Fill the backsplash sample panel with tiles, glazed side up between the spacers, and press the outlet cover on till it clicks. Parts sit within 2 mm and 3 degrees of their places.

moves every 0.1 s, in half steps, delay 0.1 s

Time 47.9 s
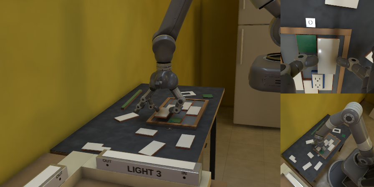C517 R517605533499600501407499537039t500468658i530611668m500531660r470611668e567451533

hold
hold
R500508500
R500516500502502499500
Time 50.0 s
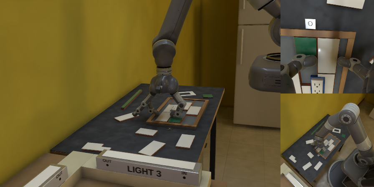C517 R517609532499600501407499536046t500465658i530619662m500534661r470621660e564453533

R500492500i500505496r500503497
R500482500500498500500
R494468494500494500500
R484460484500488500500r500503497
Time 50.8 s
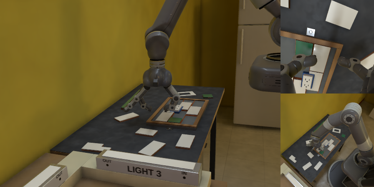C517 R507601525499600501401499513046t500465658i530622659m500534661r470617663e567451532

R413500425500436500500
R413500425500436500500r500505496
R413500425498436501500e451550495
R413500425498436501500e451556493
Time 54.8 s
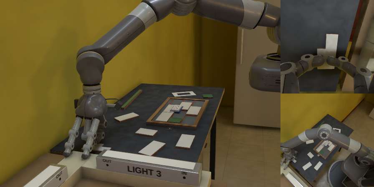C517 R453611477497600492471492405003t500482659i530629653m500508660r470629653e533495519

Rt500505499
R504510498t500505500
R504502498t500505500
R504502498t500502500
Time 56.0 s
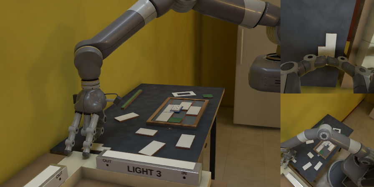C517 R453605477499600497470497405000t500487658i530621660m500507660r470622660e534492517

R507478508502534499500t500480502i500503497m500520500r500503497
R509492513502550499500t500481501m500522500
R513500516500566500500i500503497m500514500
R514500517500578500500t500493500i500505496r500505496e511478503
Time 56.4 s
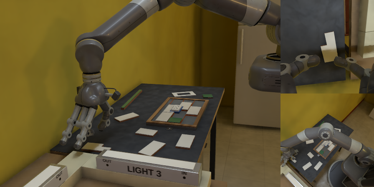C517 R455601479499600498442498418036t500469659i530621660m500528660r470621660e536487516

R514500517500584500500
R513500516498584501500i500503497r500503497
R510500510499584503500t500500499
R509500509501584502500
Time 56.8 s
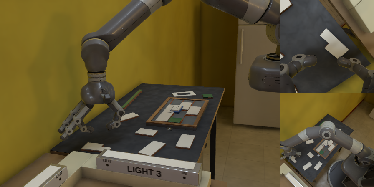C517 R458601483497600499405497469046t500464659i530625657m500533660r470625657e539482515

R506498506500584500500
R504500503500584500500
R501500502501586502500
R498500496501584502500
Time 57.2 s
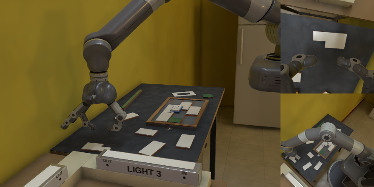C517 R459601484496600502406496533045t500465658i530625656m500533660r470625657e540479510

R496500493501584502500
R493500492501584502500
R490500490501584502500e496514468
R490502485503584501500e494520469
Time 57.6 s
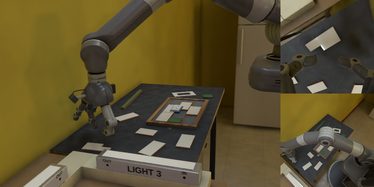C517 R457601483497600504446495584045t500465658i530625656m500533660r470625657e541480502

R487508484503584501500e492528465
R486516483500582500500
R487518484500568500500
R492518489503554501500
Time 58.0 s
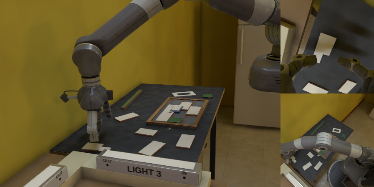C517 R455603479501600506506494600045t500465658i530625656m500533660r470625657e539486495

R495514491501536502500
R497510495501518502500
R498506501500508500500
hold
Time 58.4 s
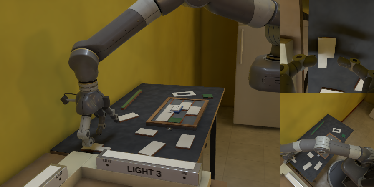C517 R454606477502600507529493595045t500465658i530625656m500533660r470625657e538491491

hold
hold
R500516500500498500500
R500534500498498501500
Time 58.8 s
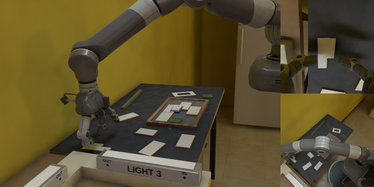C517 R453606478502600506530493595045t500465658i530625656m500533660r470625657e538491491

R500534500
R500522500
R500512500
R502508499
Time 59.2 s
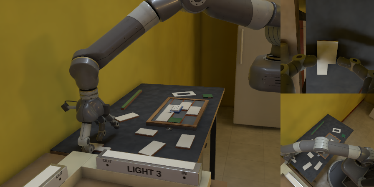C517 R453612477502600506529494596045t500465658i530625656m500533660r470625657e536495491

hold
hold
R500500500t500506500m500496500
Rt500507500m500495500
Rm500495500
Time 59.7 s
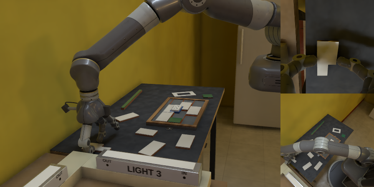C517 R453613477502600506529494596044t500466658i530625656m500533660r470625657e536495491

Rt500499500m500499500
Rt500501499i500496503m500496498r500497503
Ri500493506r500493506
R500498500i500493506r500493506
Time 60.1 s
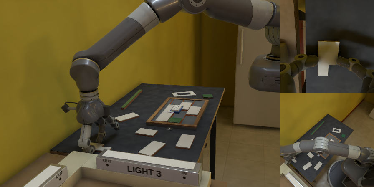C517 R453613477502600506529494596040t500468658i530623658m500531660r470624658e536495491

R500492500i500494505r500494505
R500484500i500492506r500495504
Rr500495503
R500494500
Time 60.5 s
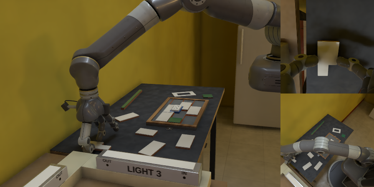C517 R453611477502600505529494596040t500468658i530614665m500531660r470616664e537494491

R500498500i500497502r500497502
Rr500497502
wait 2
R508480507500496500500
R519460514500490500500
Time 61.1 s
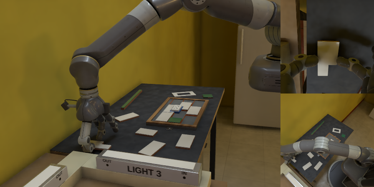C517 R453611477502600506529494596040t500468658i530611668m500531660r470611668e537494491

R539452529500480500500
R558460543500470500500
R576476559500460500500
R589490570501452497500
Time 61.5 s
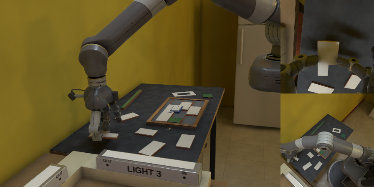C517 R461602483500600506515494599040t500468658i530611668m500531660r470610668e542479495

R595498573501448497500
R595500573501450497500
R595498573501450497500
R594498572499450498500e544450563
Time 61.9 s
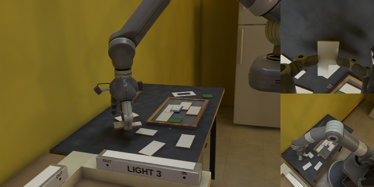C517 R481601499498600506476494597040t500468658i530611668m500531660r470610668e552463506

R595500573499450498500e545456565
R595500573501450497500e546460559
R594498572501450497500e548464554
R594500572501450497500
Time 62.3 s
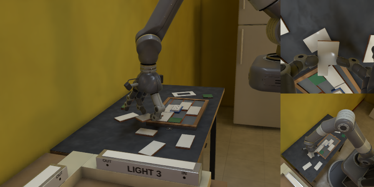C517 R502601515496600505441494580040t500468658i530611668m500531660r470610668e562452520

R595506573501450497500
R592510573499452498500
R577514561499460498500
R560516547501470497500
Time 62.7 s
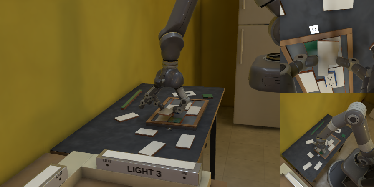C517 R523602531495600503415494552040t500468658i530611668m500531660r470610668e573446531

R539514529501480497500
R523510517499488498500
hold
R502502504502500499500
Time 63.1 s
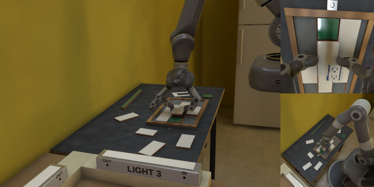C517 R532605538495600502407495536040t500468658i530611668m500531660r470610668e576446537

R500500500
hold
R500500500
R500506500
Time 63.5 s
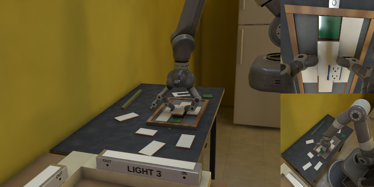C517 R533606538496600503407495536040t500468658i530611668m500531660r470610668e575446536

R499514498497500499500
R499514498
R499512503
R500508500
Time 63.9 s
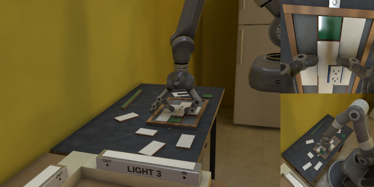C517 R533608538496600502407496536040t500468658i530611668m500531660r470610668e573448538

R500506500m500497499
Rt500501500m500499500
R500500500t500499500m500501500
Rt500497500m500502500
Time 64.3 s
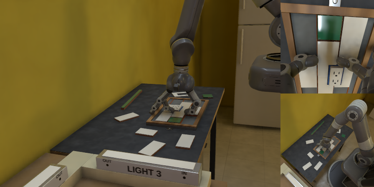C517 R532609538496600502407496536040t500468658i530611668m500531660r470610668e572449538

Rm500503500
Ri500506496m500502500r500506496
Ri500510493r500510493
Ri500511492r500511492
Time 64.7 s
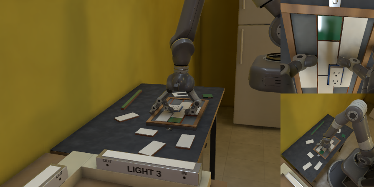C517 R532609538496600502407496536044t500466658i530612667m500533660r470611667e572448538

Ri500508494r500508493
Ri500504496r500505496
Rr500503497
Ri500504497
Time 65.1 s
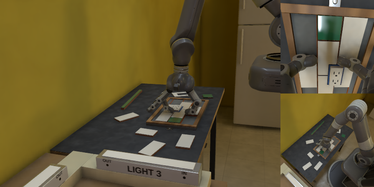C517 R533609538496600502407496536045t500465658i530622660m500533660r470623659e572448538

Ri500503497
Ri500505496
R500492500i500502498r500503497
R500480500r500503497
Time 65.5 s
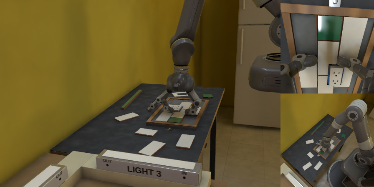C517 R533609538496600502407496536045t500465658i530623658m500533660r470620662e572448538

R500468496500494500500r500503497
R501462490500484500500r500506495
R500468479500466500500
R499480469500450500500
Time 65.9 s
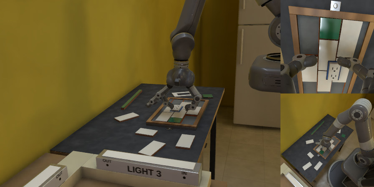C517 R532603537496600502405495530045t500465658i530625657m500533660r470618663e578445537

R498492458499434498500
R497498449501420497500
R499500448501416497500
R500500445499416498500e492510518
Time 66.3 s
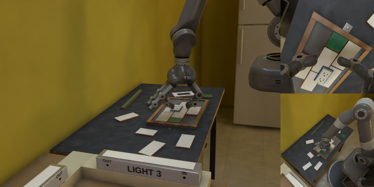C517 R532600528496600500402496482045t500465658i530625657m500533660r470624657e580444538

R498500446499416498500
R497502449499416498500
R498502446500416500500
R498500446500416500500
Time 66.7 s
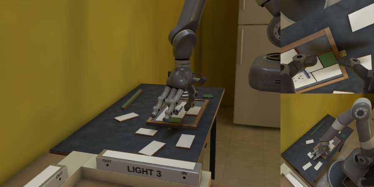C517 R532600516498600498433497426045t500465658i530625657m500533660r470624657e577446541

R498500446499416498500
R498500446500416500500
R498500446500416500500
R498500446500416500500
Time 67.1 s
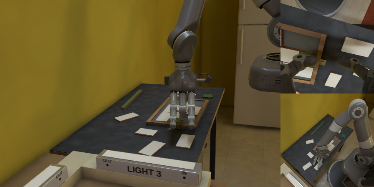C517 R531601505500600498492498400045t500465658i530625657m500533660r470624657e573449542

R498500446500416500500
R498502446500416500500
R498508446500416500500
R499514448500418500500e460532494
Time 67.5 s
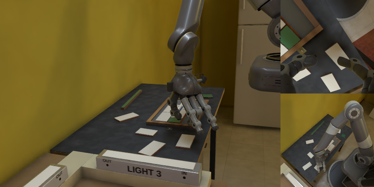C517 R531601493501600498555498416045t500465658i530625657m500533660r470624657e567453541

R498518455500430500500e462532493
R497518465501446502500e469526490
R499514478501464502500e481516490
R499508487500480500500e489508492
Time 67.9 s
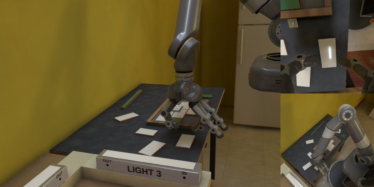C517 R531604483502600500590499457045t500465658i530625657m500533660r470624657e559460540

Re495504498
hold
hold
R501520502
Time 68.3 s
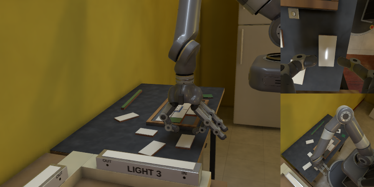C517 R530605481502600500594499465045t500465658i530625657m500533660r470624657e558461539

R501536502498500501500
R500534500
R500522500
R501512502
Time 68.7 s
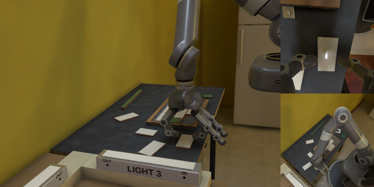C517 R530611481501600499594498465045t500465658i530625657m500533660r470624657e554464538

R501506502
hold
hold
R500500500t500506500m500496500
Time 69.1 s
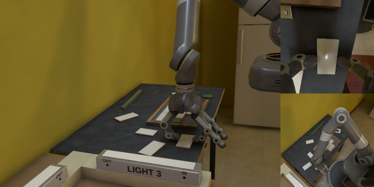C517 R531613482501600499594499465045t500465658i530625657m500533660r470624657e553465537

Rm500495500
Rt500506500m500495500
Rt500500499m500499500
Rt500501498i500497503m500496498r500498501
Ri500493506r500496504
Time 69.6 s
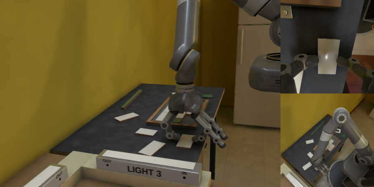C517 R531613482501600499594499465039t500469659i530625657m500531661r470624657e553465537

Rt500502499i500493506r500495504
R500492500r500492506
R500484500i500495504
R500486500i500495504r500493505
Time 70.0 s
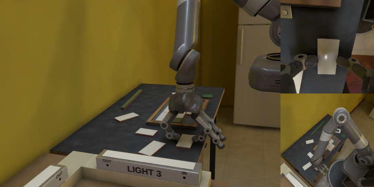C517 R531613481501600499594499465040t500468658i530618662m500531660r470619662e554465537

hold
hold
Rr500498502
R501496502
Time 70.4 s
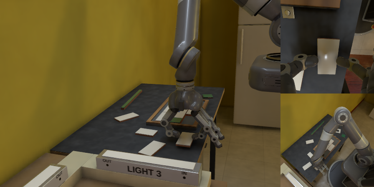C517 R530611481501600499594499465040t500468658i530614666m500531660r470612667e555464538

R503480510
R504464520
R510456543r500501499
R516460562
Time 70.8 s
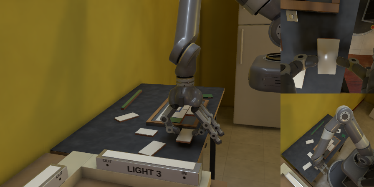C517 R531607484501600499594499465040t500468658i530613666m500531660r470611668e558461540

R518476583
R523494599i500500499r500499500
R524506606499502498500
R524512603i500499500
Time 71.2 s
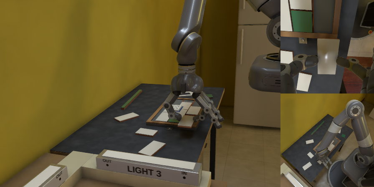C517 R535601501501600499594499465040t500468658i530613667m500531660r470612667e571454550

R519514590i500498502e536502544
R515516569e524506535
R510514543
R506508524
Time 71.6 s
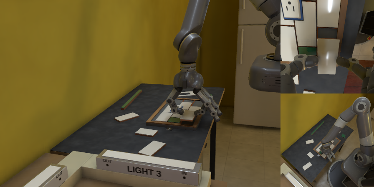C517 R539604520501600498593498464040t500468658i530612667m500531660r470610667e579454560

R503504510i500501499
hold
hold
R500498500i500499500
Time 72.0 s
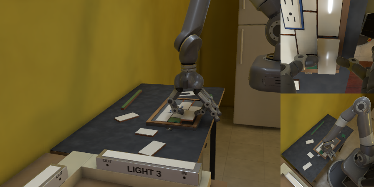C517 R540606524501600499593498464040t500468658i530611668m500531660r470611667e580454561

R500500500
R500506500
R498512501
R498514501
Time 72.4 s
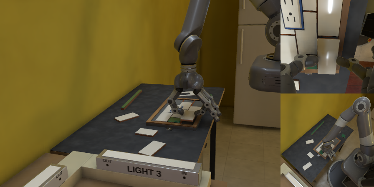C517 R540606524502600499593498464040t500468658i530610668m500531660r470611667e579455561

R500512500
R500508500
R500504500m500497499
R500502500t500501500m500499500
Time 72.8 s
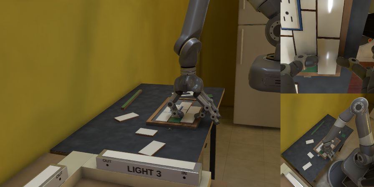C517 R540609524502600499593498464040t500468658i530610668m500531660r470611667e577456561

Rt500499500m500501500
Rt500497500m500502500
Rm500503500
Ri500506496m500502500r500506496
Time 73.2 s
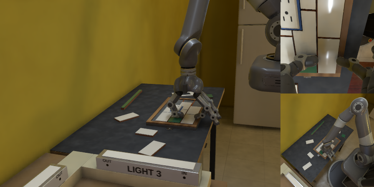C517 R540609524502600499593498464041t500467658i530610668m500531660r470611667e577456561

Ri500510493r500510493
Ri500511492r500511492
Ri500509493r500508494
Rr500505496
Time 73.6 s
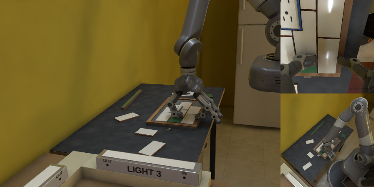C517 R540609524502600499593498464045t500465658i530619662m500533660r470619662e577456561

hold
Rr500501499
Ri500501499
R500498500
R500492500r500502498
R500482500
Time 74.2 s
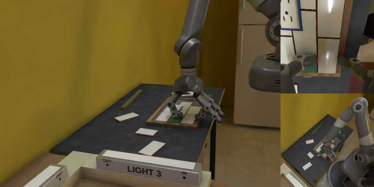C517 R540609524502600499593498464045t500465658i530624657m500533660r470623659e577456561

R493468492
R486462478500502500500
R471470459500506500500
R455482438500508500500
